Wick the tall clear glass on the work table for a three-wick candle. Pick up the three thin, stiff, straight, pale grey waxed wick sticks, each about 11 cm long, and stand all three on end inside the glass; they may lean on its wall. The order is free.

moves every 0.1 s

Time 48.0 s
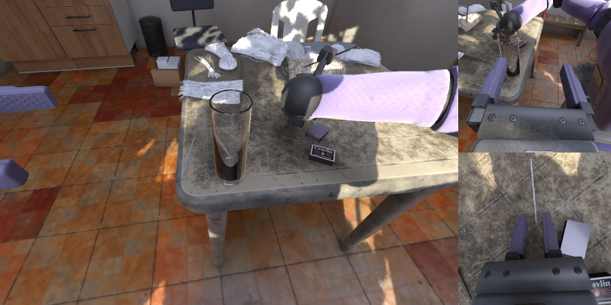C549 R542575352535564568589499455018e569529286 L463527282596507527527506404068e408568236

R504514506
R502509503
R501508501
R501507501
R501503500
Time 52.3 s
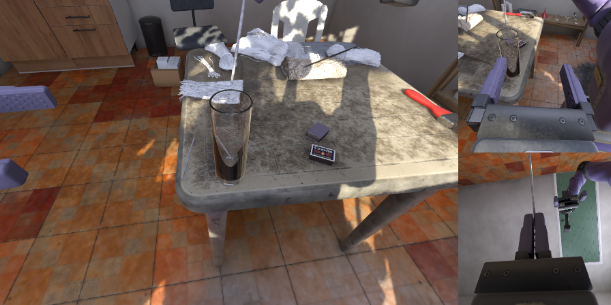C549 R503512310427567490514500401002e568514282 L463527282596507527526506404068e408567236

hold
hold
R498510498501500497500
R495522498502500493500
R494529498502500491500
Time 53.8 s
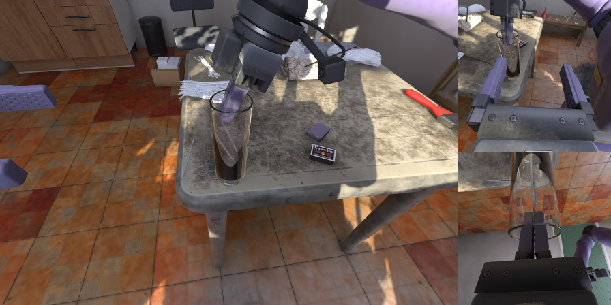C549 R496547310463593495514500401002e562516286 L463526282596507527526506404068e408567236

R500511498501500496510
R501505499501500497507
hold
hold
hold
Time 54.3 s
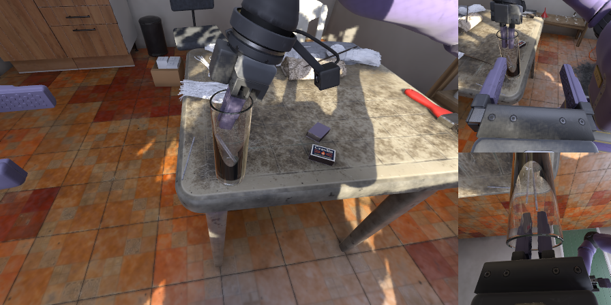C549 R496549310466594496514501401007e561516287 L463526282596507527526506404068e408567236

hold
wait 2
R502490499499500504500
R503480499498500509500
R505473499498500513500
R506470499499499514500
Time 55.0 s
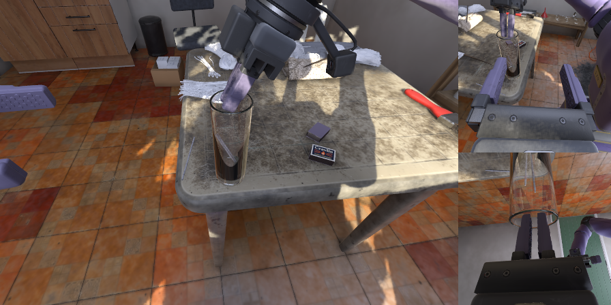C549 R498540310453588494514500401007e564516285 L463526282596507527526506404068e408567236

R506476498504494507500
R505486496511489500503
R504494493515486496500
R504498491516485494505
R503500490516484494500
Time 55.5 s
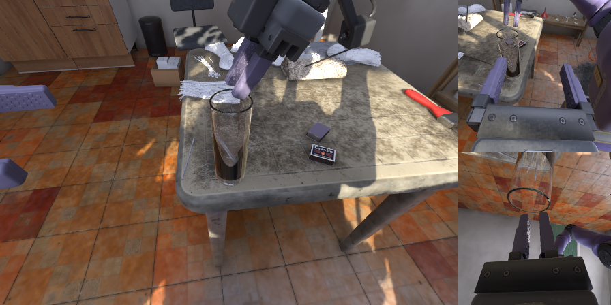C549 R500534307456590503537522410012e567514283 L463526282596507527526506404068e408567236

R503501490515484493500
R502502490515484493500
R501503490515484493504
R500504490515483493500
R499505491515483493500
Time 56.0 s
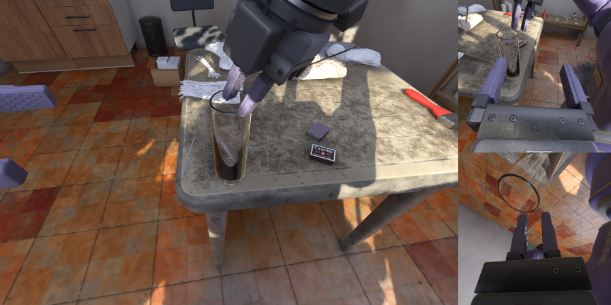C549 R500536302465592516564536432016e567512282 L463526282596507527526506404068e408567236

R498506491515484493500
R497507492514484492505
R496509493514483491500
R494510493514484491500
R492512494513484490500e490496504
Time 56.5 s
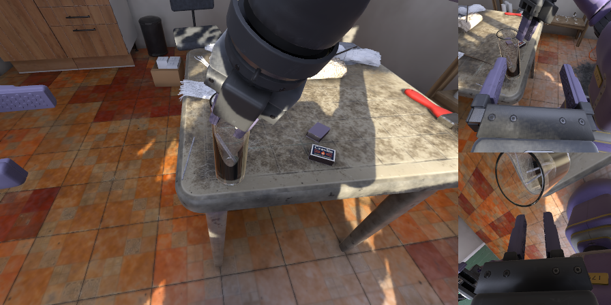C549 R497542298473590534588537471021e565511283 L463526282596507527526506404068e408567236

R490514495513485489500e485495505
R486517497514486488500e478496508
R483521500515487488503
R479526503515490487500
R475531506516492486500
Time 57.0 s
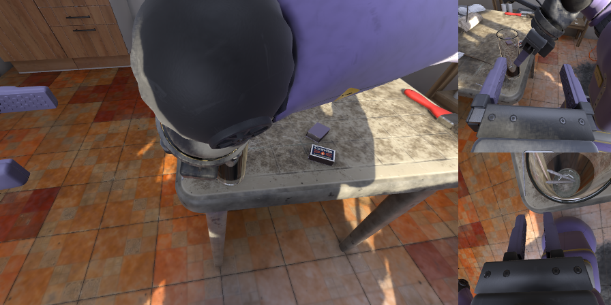C549 R487554299485584553599517501024e550509287 L463527282596507527526506404068e408568236

R472534510516495488500
R473534512515498490500
R480529509512499493500
R488523505509499496500
R495513502505500499500
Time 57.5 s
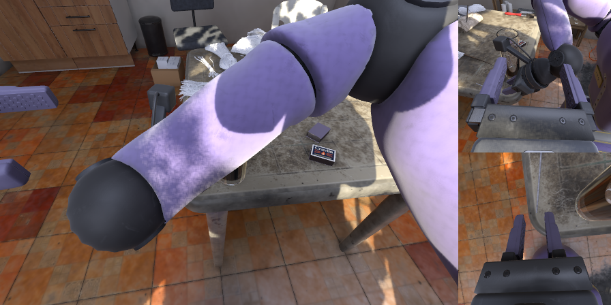C549 R476570304495571570600500508024e527515290 L463527282596507527526506404068e408567236

hold
hold
hold
R501506505500500500497
R501513510500500500494e501507503
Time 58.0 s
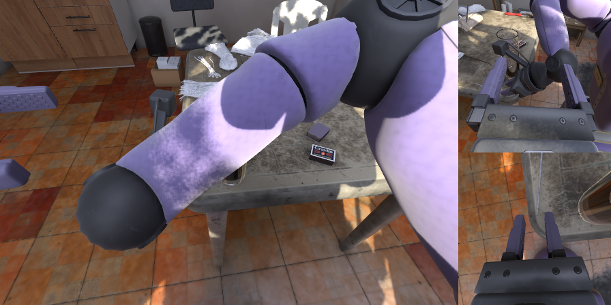C549 R476573306495571570600500507021e526516290 L463527282596507527526506404068e408567236

R502516511e501507503
R501516509
R501513505
R501510503500499500500
R501507502
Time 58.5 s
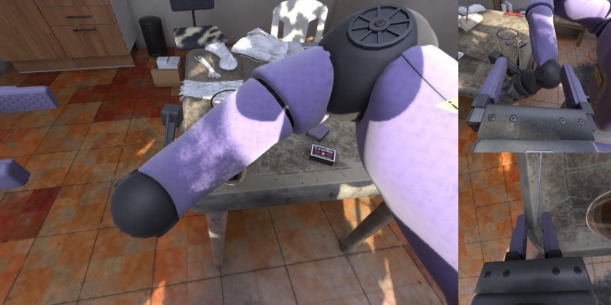C549 R476580310494571570600500508018e526521292 L463527282596507527526506404068e408567236

R501506501500500500497
hold
hold
hold
R500501499500500501485
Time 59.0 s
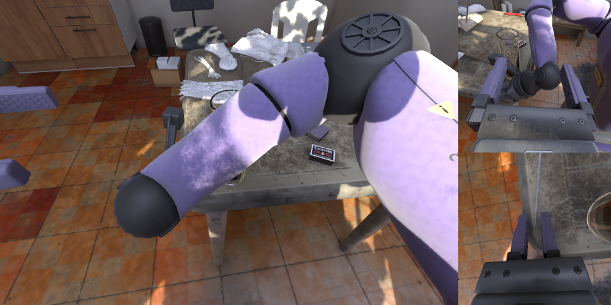C549 R475581311494571571600500508009e525522292 L463527282596507527526506404068e408568236

hold
hold
hold
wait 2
R502490500
R502478499499500501500
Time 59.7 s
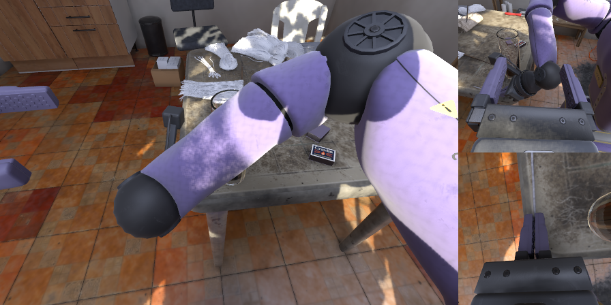C549 R476580311494571570600500508002e526521292 L463527282596507527526506404068e408567236

R501466497497500505500
R501457495494499510500
R504451493491500514500
R506449492490502516500e534482493
R508449491489504517500e533484491
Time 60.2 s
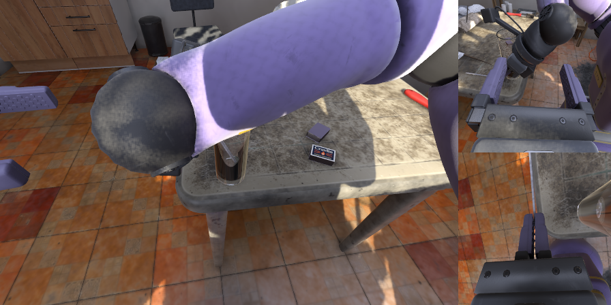C549 R477556308480576561598521506002e541510289 L463527282596507527526506404068e408568236

R510450490487505517500e531491492
R511453492486507517500e527494492
R511457493485509515500
R511461494484510513500
R512466496483511512500
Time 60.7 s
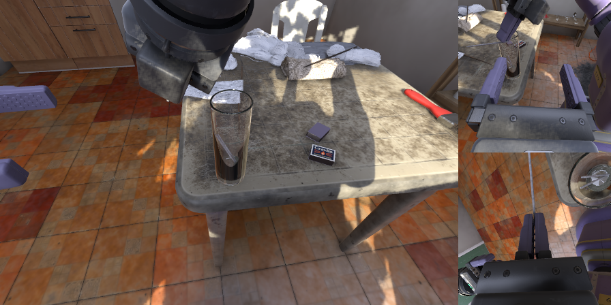C549 R482531304463582544586548483002e554505284 L463527282596507527526506404068e408567236

R512470498482511511500
R511473499481510510500
R511476500481510508500
R511479501481510508500
R510481501481509508500
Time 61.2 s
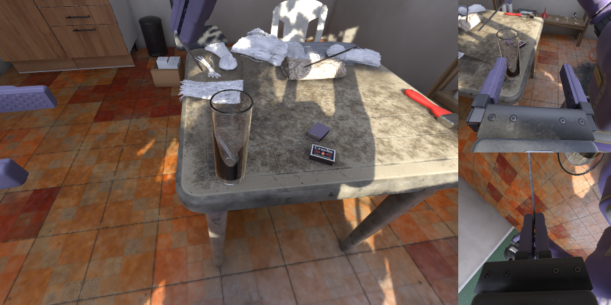C549 R488517304454586521570550449002e557505283 L463527282596507527526506404068e408567236

R510483502481508508500
R510485503480508507500
R511486504480508507500
R511488505480507507500
R511491506480507508500
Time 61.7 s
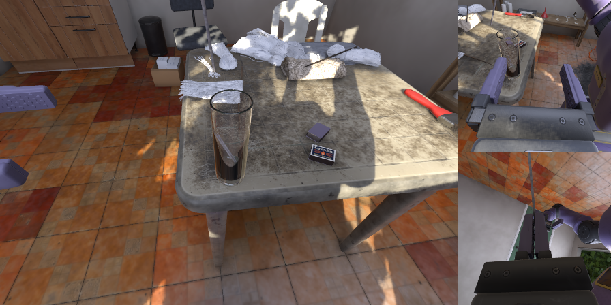C549 R494509306443582495554533423002e556505283 L463527282596507527527506404068e408567236

R511493507480506508500
R512494507480506508500
R513498507480506507500
R514501507482505507500
R514503505485504506500
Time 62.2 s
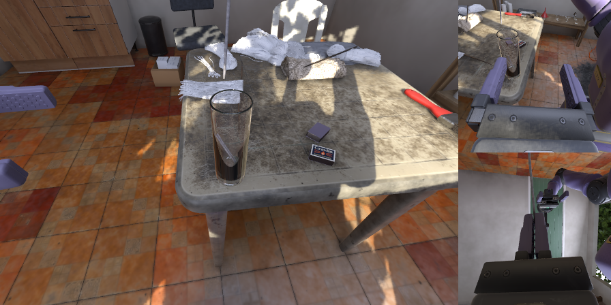C549 R500507311430566474541508409002e557510286 L463527282596507527527506404068e408567236

R512504503489503505500
R507503500494501503500
hold
hold
hold
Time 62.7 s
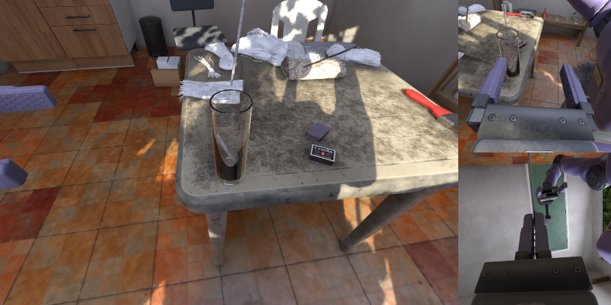C549 R503508312426560469539500408002e559513286 L463526282596507527526506404068e408567236

hold
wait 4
R498511497502500497500
R495523496503500494500
R494530496503500493500
R494533495503500492500
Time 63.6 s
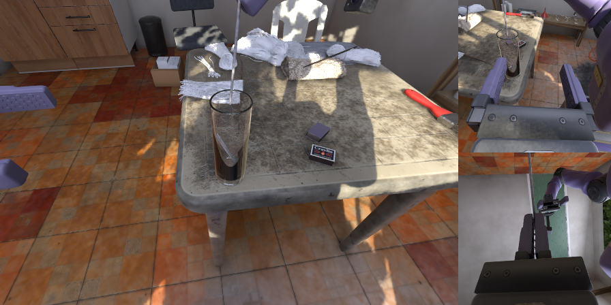C549 R501515311430565470539500408002e561516287 L463527282596507527526506404068e408567236

R494534495504500490500
R495534496505500489500
R495531496505500490500
R496528496504500490500
R497524497504500491500
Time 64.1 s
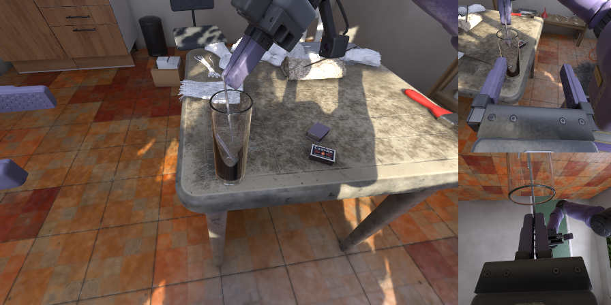C549 R498535309445580477539500408002e563520287 L463526282596507527526506404068e408567236

R498520498504500492500
R499517498503500493500
R499515498503500494500
R500513498502500495500
R500511498502500497510
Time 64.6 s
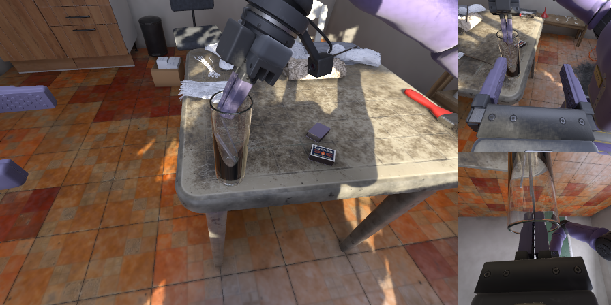C549 R496545309456588481539500408002e562521288 L463527282596507527526506404068e408567236

R501506499501500498507
R501501499
hold
hold
hold
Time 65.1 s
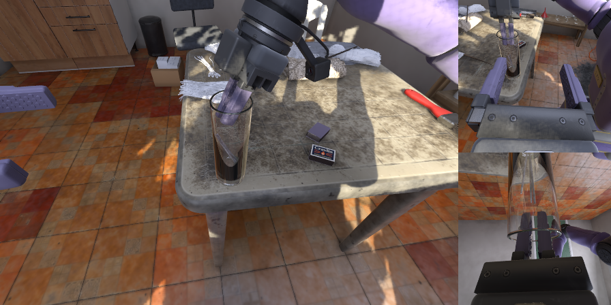C549 R496546309458589482539500408007e561521288 L463527282596507527526506404068e408567236

R502490499499501503500e500497499
R503480500498501507500e502496498
R504474500496500510500e501497499
R506469500495500512500
R512465501494500514500
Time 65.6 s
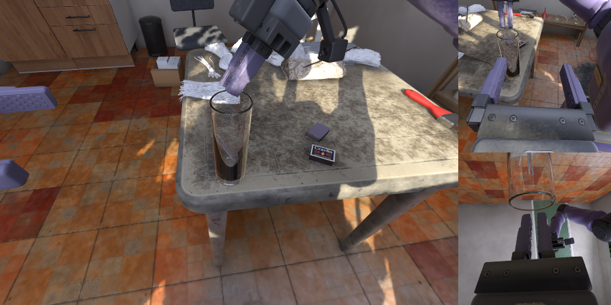C549 R498533310444579477538500408007e563520287 L463527282596507527526506404068e408568236

R521465500493500515534
R534473499494500515500
R544483497494500514540
R548491496495500511540
R546497496496499509540
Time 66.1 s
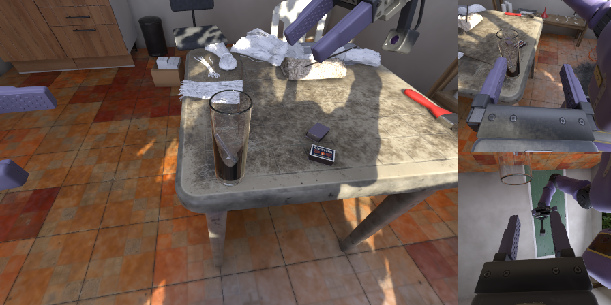C549 R519523309426560470538501408045e575523281 L463527282596507527526506404068e408568236

R538500495497499506530
R528502496498500504500
R515501497
R505500498
hold
hold
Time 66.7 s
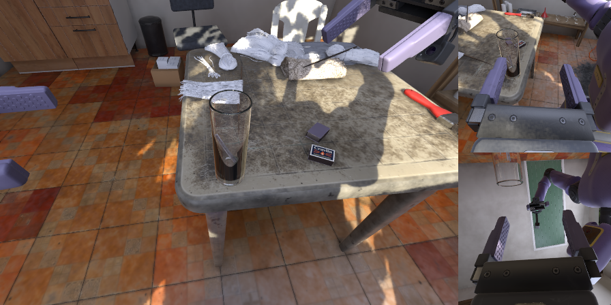C549 R530523308423555468538500408068e580526277 L463527282596507527526506404068e408568236

hold
hold
R499500499
hold
hold
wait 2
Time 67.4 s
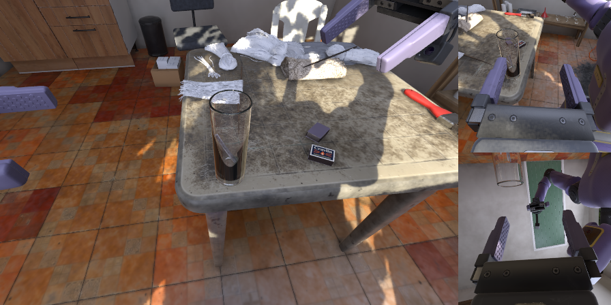C549 R529523308423555468538500408068e580526277 L463527282596507527526506404068e408568236

hold
hold
hold
hold
hold
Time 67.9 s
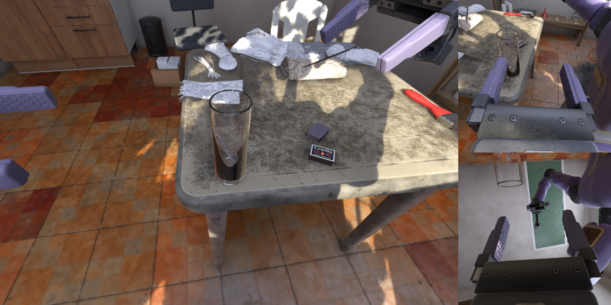C549 R529523308423555468538500408068e580526277 L463527282596507527526506404068e408568236

done
